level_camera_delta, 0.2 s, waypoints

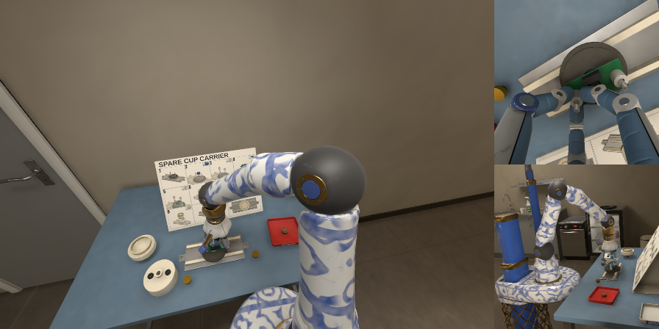R -98 614 340, 0 100 0, -66 0 75, 9, tips 0 -12 146, 10 6 146, -12 7 146. Base. Camera 678, 0 60 80, 100 0 0

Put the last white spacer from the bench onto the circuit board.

R500501500500500500491t500501500i499500500m501500500 B500500500
